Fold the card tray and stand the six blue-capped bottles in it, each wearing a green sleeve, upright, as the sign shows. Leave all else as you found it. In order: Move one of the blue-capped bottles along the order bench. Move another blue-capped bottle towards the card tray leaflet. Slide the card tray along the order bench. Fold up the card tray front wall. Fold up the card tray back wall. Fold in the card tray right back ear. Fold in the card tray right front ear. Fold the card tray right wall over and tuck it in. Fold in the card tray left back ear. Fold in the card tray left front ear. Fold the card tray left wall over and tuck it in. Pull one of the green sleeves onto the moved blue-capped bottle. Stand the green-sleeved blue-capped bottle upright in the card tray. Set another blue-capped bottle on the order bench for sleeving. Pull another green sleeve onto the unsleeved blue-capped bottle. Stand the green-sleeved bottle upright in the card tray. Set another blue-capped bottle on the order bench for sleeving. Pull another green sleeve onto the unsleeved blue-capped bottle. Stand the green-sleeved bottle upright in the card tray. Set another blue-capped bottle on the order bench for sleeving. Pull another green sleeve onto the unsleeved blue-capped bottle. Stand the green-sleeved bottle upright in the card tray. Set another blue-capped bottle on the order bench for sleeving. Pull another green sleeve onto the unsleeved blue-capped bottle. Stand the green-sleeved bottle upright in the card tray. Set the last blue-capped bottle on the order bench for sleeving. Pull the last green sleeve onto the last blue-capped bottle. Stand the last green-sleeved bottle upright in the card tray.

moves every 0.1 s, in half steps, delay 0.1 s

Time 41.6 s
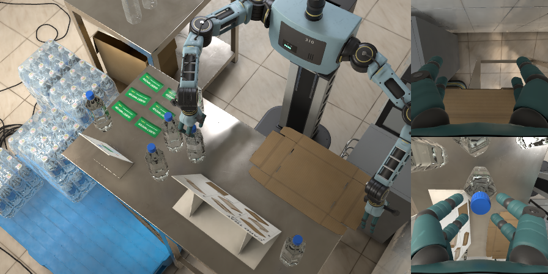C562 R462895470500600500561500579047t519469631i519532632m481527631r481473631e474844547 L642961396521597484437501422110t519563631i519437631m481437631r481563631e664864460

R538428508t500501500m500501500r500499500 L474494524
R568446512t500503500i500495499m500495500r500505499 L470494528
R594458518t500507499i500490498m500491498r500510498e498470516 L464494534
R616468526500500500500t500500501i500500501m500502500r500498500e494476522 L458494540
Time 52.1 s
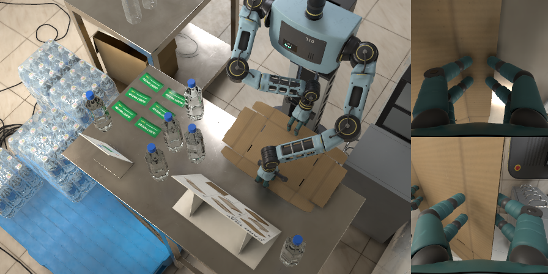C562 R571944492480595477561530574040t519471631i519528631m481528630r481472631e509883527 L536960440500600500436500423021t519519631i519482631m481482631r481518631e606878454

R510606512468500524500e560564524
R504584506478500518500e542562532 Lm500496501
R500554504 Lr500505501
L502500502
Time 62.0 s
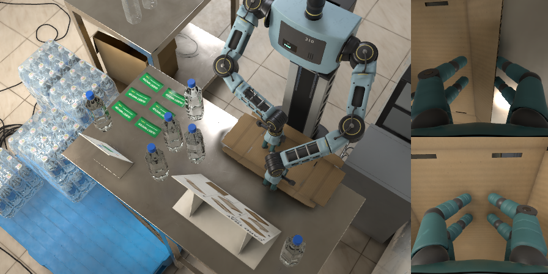C562 R546960480500600500562500579024t519481631i519520631m481520631r481481631e497890537 L545954436510599511438515423038t519529631i519474631m481474631r481530631e609875452

L502498506t500488497i500515495m500515495r500482495
Rt500497501 Lt500491498i500509497m500509498r500487497
Rr500497501 Lt500494499i500504499r500491498
Ri500501501 Lt500498501i500498502m500498502r500496500
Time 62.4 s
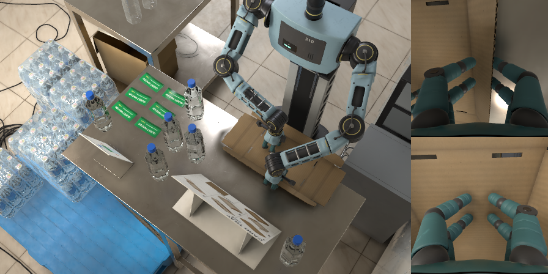C562 R546960480500600500562500579024t518481631i519521631m481521631r481481631e497890537 L545954437510599512438516423016t519520629i519488627m481487627r481521629e609875452

Rr500496501 L500498504t500500501i500495502m500495502r500499500
Rt501496501 L500492504i500495502m500494502
L502486506502502498500t500501500i500497501m500497501r500499500
Rm500503502 L510480514506502496500t500499500i500501500m500502500r500499500
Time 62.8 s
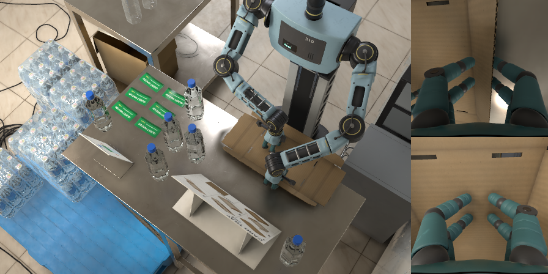C562 R546960480500600500562500579024t518481631i519521631m481521631r481481631e497890537 L545954437510599512438516423020t519521631i519485629m481484629r481522630e609875452

L516478524510500492500i500499501m500499501
L524476532512500490500t500494498i500505499m500505499r500491498
Rr500495502 L528480538512500490500t500489496i500511496m500511496r500483495
Rt501495501i500500501m500502501 L532486542510500492500t500487496i500513495m500513495r500480494
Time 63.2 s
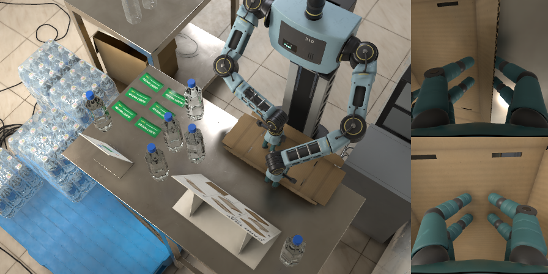C562 R546960480500600500562500579024t519481631i519521631m481521632r481481631e497890537 L547951439513598516438521424022t519524631i519485630m481484630r481525631e610874451

L534494544r500484495
L534502544t500494499i500502500m500502500r500490497
Rr500494502 L530508540t500499501i500497503m500497503r500495499
Rt500495502m500501500 L526512534t500501501i500495502m500494503r500497499
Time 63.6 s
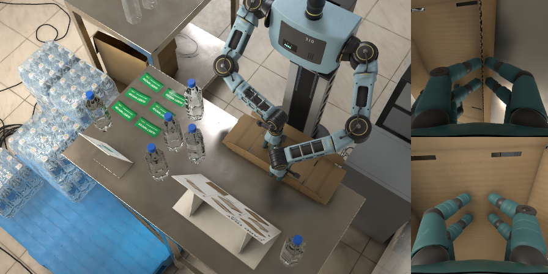C562 R546960480500600500562500579024t519480631i519521632m481522632r481481631e497890537 L552950446516597519439525425004t519515629i519495627m481495626r481517630e616874450

L518512528t500501501i500496502m500493503r500498500
Rt499498501i500499500m500500501r500495501 Li500495502m500494502r500498500
Ri500499500m500499500 L508506512498502502500t499500500i500497501m500497501r500498500
Rt499499501r500495501 L508502510486502510500t500499499i500501499m500502499r500499499
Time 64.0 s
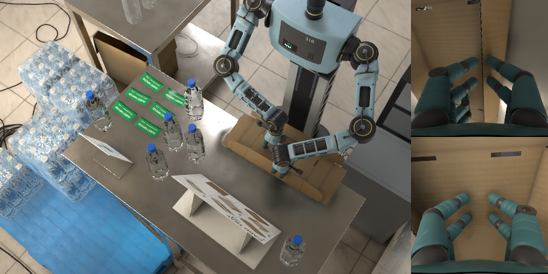C562 R546960480500600500562500579026t519478632i519520632m481522632r481480631e497890537 L555951449516597520439525425011t519518631i519490629m481489629r481520631e618875450

L508500510474502522500t500500499r500500499
L498504498462500532500t500502499i500499499m500500499r500502499
Rt499500501m500498500 L488510486458500536500t500504500i500494500m500495500r500503500
Rt499500500m500497500 L484516482462500532500t500515501i500480502m500480502r500514500
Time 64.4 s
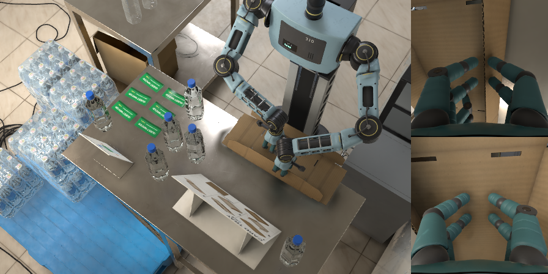C562 R546960480500600500562500578026t519478632i519521631m481522631r481479632e497890537 L555951450507599508437511423013t519520630i519491628m481490628r481523630e624874449

Ri500499500r500497501 L484520484470500526500t500517500i500480502m500480502r500516500
Rt499501500r500498501 L486522488476500520500t500516500i500484502m500484502r500515500
Rm500496500r500498500 L490524490480500518500t500509500i500491501m500491501r500509500e512504502
R498516502t500501500r500499500 L494526494t500504500
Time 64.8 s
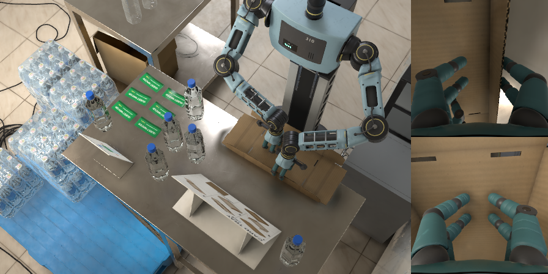C562 R546960480500600500562500578026t518478632i519521631m481522631r481478632e497890537 L553954447493599490437487423050t519537630i519472630m481472631r481539631e629874450

L496530498t500496500i500506499m500506499r500494500
Rt500502499i500499499m500495499 L498528500t500483498i500523494m500523494r500475497
Rr500501500 L498524500t500471494i500538485m500539484r500457489
Ri500498499 L500520502t500471491i500538480m500538480r500455483
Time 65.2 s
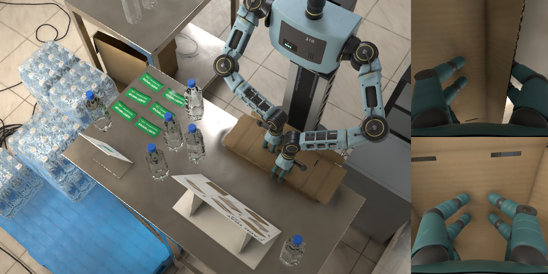C562 R546960480500600500562500578026t518479631i519521631m481522631r481478631e497890537 L552958445487598484438480424033t519530630i519481628m481481629r481532630e629876450

Rr500502500 L502518504t500488497i500516493m500516493r500475492
Rt500505499i500493498m500490498r500508498 Lt500493500i500504502m500503503r500484496
Rt500509497i500487496m500484495r500514495 Lt500499503i500497507m500494508r500492500
Rt500511496i500484494m500480493r500518493 Lt500501502i500494506m500492507r500497501
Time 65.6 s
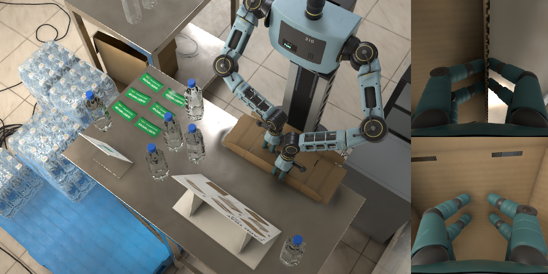C562 R546960480501600499562500579022t518480630i519518630m481522631r481479631e497890537 L551959445487598483439479424000t519516627i519501621m481503620r481517627e629876450

Rt500507498i500490497m500483495r500512496 Lt500504502i500493504m500492504r500500501
Rt500500501i500499500m500494499r500502500 Lt500504502i500492504m500491504r500501501
Rt500494504i500506503m500504503r500495503 Lt500500501i500496503m500496503r500498500
Rt500492504i500508504m500507504r500492504 Lt500502502i500488505m500489505r500500502
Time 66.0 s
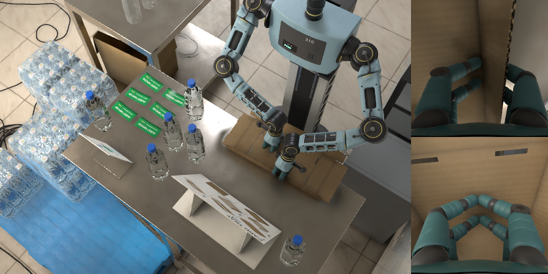C562 R546961480500600500562500578000t519492626i519506626m481507626r481494626e497890537 L551961445487598484438480424008t519519630i519495627m481495626r481521630e629877451

Rt500491503i500509503m500508503r500492503 Lt500513501i500468504m500468504r500512501
Rt500492503i500509503m500508503r500492503 Lt500516500i500462502m500462502r500514500
Rt500493503m500508503r500492503 Lt500511500i500462501m500461501r500514500
Ri500507502 Li500467499m500467499r500510499
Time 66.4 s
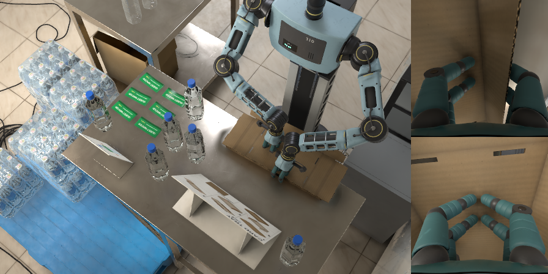C562 R546961480500600499562501578006t519488628i519510628m481511628r481489628e497890537 L551959445487598484438479424033t519530631i519481629m481481629r481530631e629876450

Rt500494502i500507502m500507502 Lt500499500i500472499m500472499
Ri500506502r500494502 Lt500499500i500476499m500476499r500500499
Rt500494502 Lm500480500r500495500
Rt500494502m500506502r500493502 Li500483501m500484501
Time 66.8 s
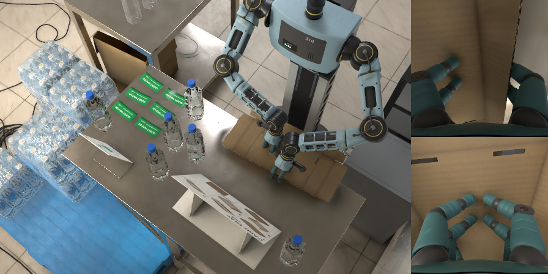C562 R546961480500600499562501578010t519487629i519513628m481513629r481488629e497890537 L551959445487598485438480424055t519533631i519462629m481462628r481539631e628876450

Lt500499500m500484501r500500501
R498502502t500492502i500508502m500507502r500492502 L508512504500498498500t500495500i500502503m500502503
R498488502t500486503i500514503m500514503r500486503 L512504504506494494500i500511502m500505502r500501500
R498474502t500480502i500520502m500520502r500480502 L516494500512490490500t500499500i500506502m500505502
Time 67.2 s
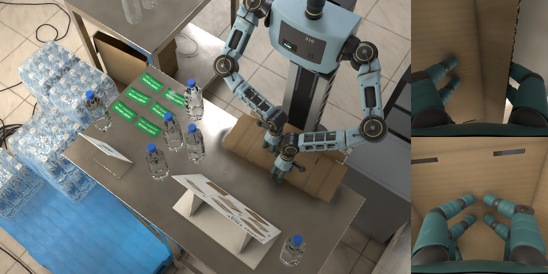C562 R546960480500600499562501578016t519484629i519516629m481515629r481485629e497890537 L551959445489598486438482423052t519531631i519462630m481463630r481538631e628876450

R500460500t500483501i500518501m500519501r500482501 L516484496514488488500t500501500i500506501m500506501
R502460500m500512500 L512480494514490488500i500512500m500512500
Ri500506500 L504482496512492490500i500512500m500512500
L498490494510496492500i500512500m500512500
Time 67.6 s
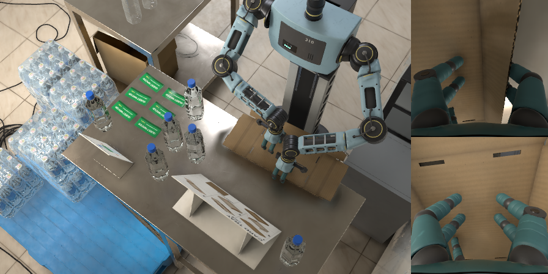C562 R546956480500600500562501578052t519465631i519534631m481534631r481467631e496888537 L554957445495600492442491419044t519531631i519470631m481470631r481537631e628875450

L492496492508498494500t500490498i500510497m500510497r500486498
L490500490506500496500t500476493i500527487m500526488r500465490
L490502490506500496500t500490500i500501500m500502500r500491500
L492502494506500496500t500499502m500496503r500497502
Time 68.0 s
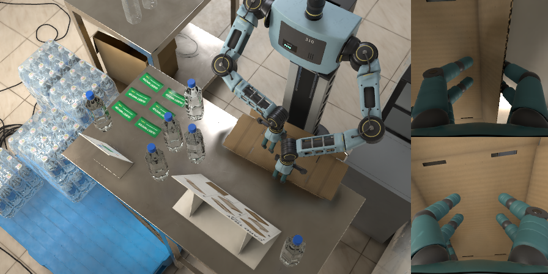C562 R546955480500600500562501578055t519464631i519536631m481536631r481465631e496888537 L553956443499600497443497418017t519520629i519487628m481486628r481524629e626875450

L496500498t500504504r500503504
Lt500493498i500508497m500509497r500488497
Lt500482492i500527487m500527487r500473488
Lt500496500i500502501m500502501r500497501
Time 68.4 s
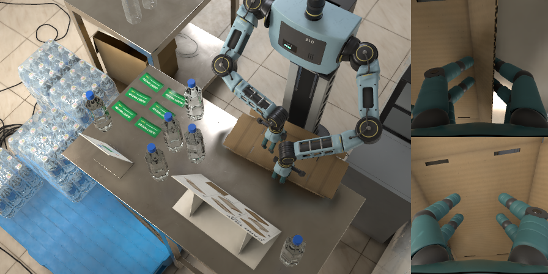C562 R546955480500600500562500578056t519464631i519536631m481536631r481465631e496888537 L552957442500600500443500418015t519516631i519485630m481486630r481518630e624875450

Lt500505503i500493504m500492504r500506503
Lt500493498i500510496m500509497r500486495
Lt500478488i500530480m500530480r500467480
Lt500472482i500539469m500538469r500460469
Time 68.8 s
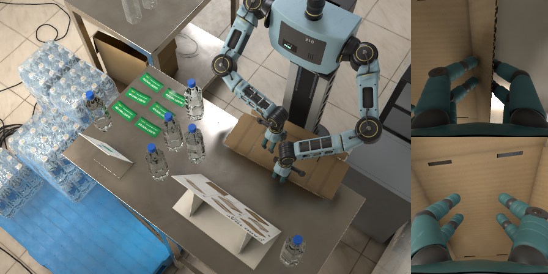C562 R546955480500600500562500578056t519464631i519536631m481536631r481465631e496888537 L552957442500600500443500418000t519509629i519493629m481494628r481510629e624875450

Lt500476484i500535471m500534471r500463470
Li500534472m500534472r500464471
hold
hold
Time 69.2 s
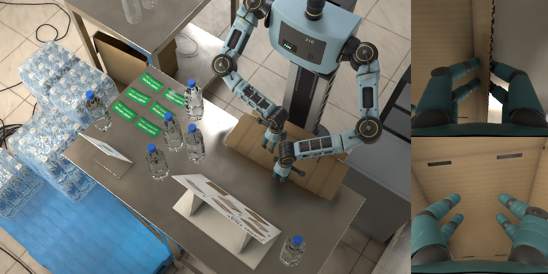C562 R546955480500600500562500578056t519464631i519536631m481536631r481465631e496888537 L552957442500600500443501418000t519508628i519495628m481496627r481508629e624875450

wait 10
R494500496 L492498498498502500500
R490500490 L484498492498504500500
R486500484 L478498488
R484502482500498500500 L476498486498506500500
R484502480 L476498486
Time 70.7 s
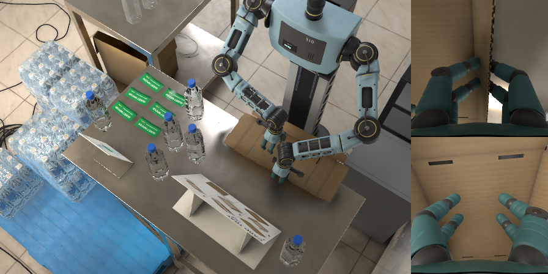C562 R544955478500600500562500578056t519464631i519536631m481536631r481465631e496887536 L550957441500600500441500419000t519508628i519495628m481496627r481508629e621875450

R484502480 L476498486498506500500
R484502480498498500500 L476500486500506500500
R486500482 L478500488
R488500486 L484500492
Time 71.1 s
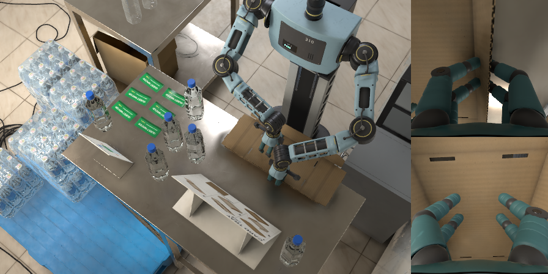C562 R542955475500600500561500579056t519464631i519536631m481536631r481465631e497887535 L546957438501600500439501421000t519508628i519495628m481496627r481508629e617876451

R494500494500498500500 L490498496498502502500
R496508498 Lt500477485m500533473r500464470
R500516502
R500524502
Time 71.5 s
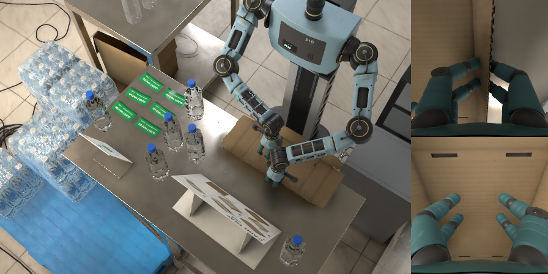C562 R541956473500600500561500579056t519464631i519536631m481536631r481465631e498887535 L545957437500600500438500422000t519508628i519495628m481496627r481508629e616876451

R500526504
R500524502
R500520502
R500518502
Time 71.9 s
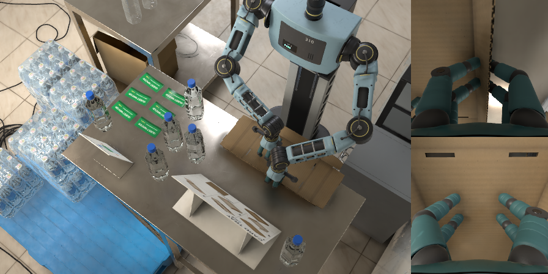C562 R541960473500600500560500580056t519464631i519536631m481536631r481465631e499888535 L545957437500600500438500422000t519508628i519495628m481496627r481508629e616876451

R500518504r500499500
hold
hold
hold
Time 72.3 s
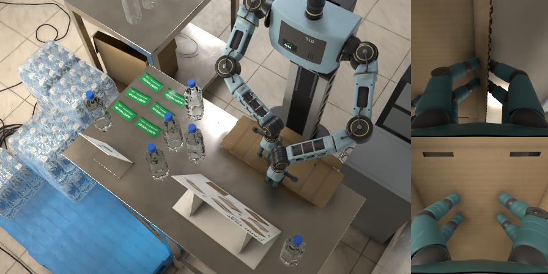C562 R541960473500600500561500580056t519464631i519536631m481535631r481464631e499888535 L545957437500600500438500422000t519508628i519495628m481496627r481508628e616876451

Ri500501501m500501501
hold
L498498500
hold
Rr500499501
hold
Ri500502501m500502501
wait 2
Rt500500501 L500496502498500502500t500488494i500519489m500519489r500479488
L504496506494500504500t499500500i500501500m500501500r500501500
L508496508492500504500t500502500i500498500m500498500r500502500
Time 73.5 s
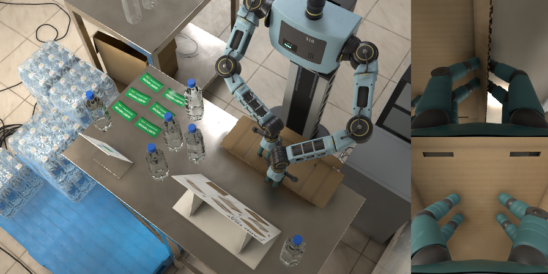C562 R541960473500600500561500580056t519464631i519536631m481536631r481464631e499888535 L545957437500600500438500422000t519508628i519495628m481495628r481508628e616876451

Ri500502501m500502501 L510498510492500506500t500504500i500496500m500496500r500504500
Rr500498500 L510498510492500506500t500510501i500487501m500486501r500510501
L512498512494498506500t500523501i500477502m500476502r500522501
Ri500502501 L512498510492498506500t500525501i500479502m500478502r500525500
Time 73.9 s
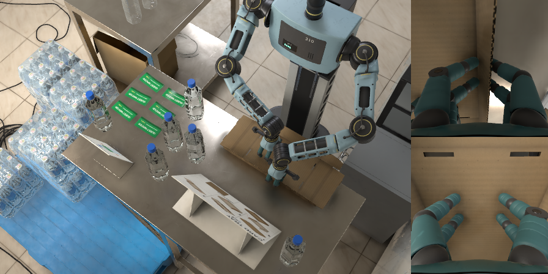C562 R541960473500600500560500580055t519464631i519536631m481536631r481465631e499888535 L546956438497600496438495422009t518515629i519489629m481490628r481515630e619875450

Rm500502501r500498500 L510500510494498506500t500514501
L510500508492500506500t500502501i500492501m500492501r500506500
Rt500499500 L510500508492500506500r500498501
L512500510492500506500t500498500i500503500m500503500
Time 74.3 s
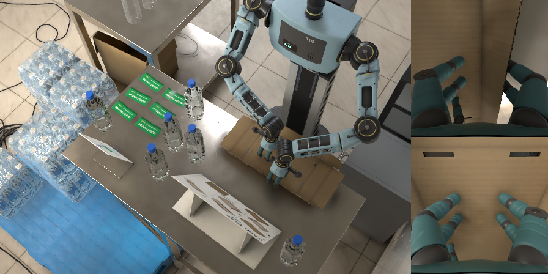C562 R541960473500600500560500580055t519464631i519536631m481536631r481463631e499888535 L547956440493599491439489422050t518535631i519469631m481468631r481537630e623875450

L512500510492500506500t500495500i500510499m500510499r500491500
L510498510494500506500t500492498i500516497m500515497r500487498
Rm500503501 L510498510494500506500t500494499i500510498m500510498r500491499
Ri500503501 L510498510492498506500t500494499i500507499m500507499r500492499
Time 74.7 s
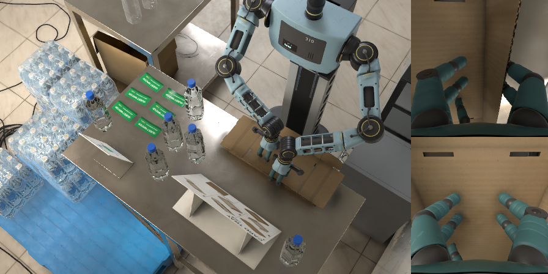C562 R541960473500600500560500580055t519464631i519536631m481536631r481463631e499888535 L549956441490599487439484422038t518531631i519476630m481476630r481531631e626875450

L512500510492498506500t500496500i500502500m500502500r500495499
Rt500499500r500500501 L512506510t500498500i500499501m500499501r500497500
L510512510r500498500
Ri500503500 L508516508t501500500i500497501m500497501r500499500
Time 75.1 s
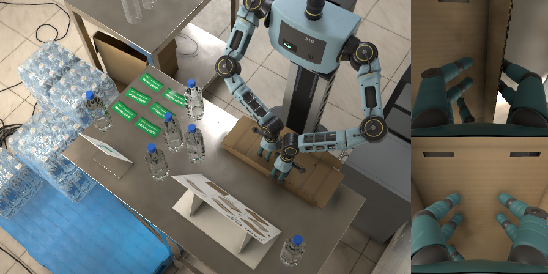C562 R541960473500600500560500580056t519464631i519536631m481536631r481463631e499888535 L550956442487598483440479422030t518528630i519482629m481482629r481528630e629875450

L506520506t500499500i500497501m500497501r500499500
Rm500503500 L504522504t500499500r500499500
L502522502m500498501
L502516502i500498500
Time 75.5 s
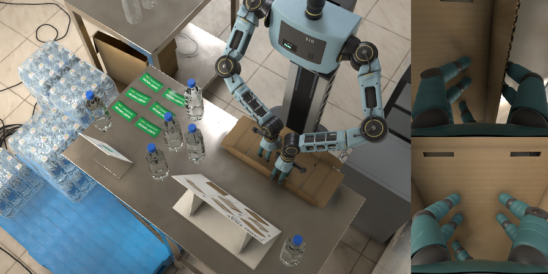C562 R541960473500600500560500580056t519464631i519536631m481536631r481464631e499888535 L551958443487598482441478423035t518531631i519479630m481479630r481531631e629876450

Lt500498500
Lm500498501
Rt500499500r500501500 Li500498501m500497501
Lr500497500
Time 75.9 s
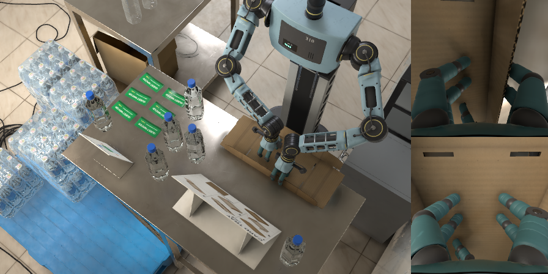C562 R541960473500600500560500580056t519464631i519536631m481536631r481463631e499888535 L551959443487598483441478422036t518532631i519479630m481479630r481532631e629876451

Ri500503501
hold
hold
L502508504500500498500t500499500i500499501m500499501r500499500
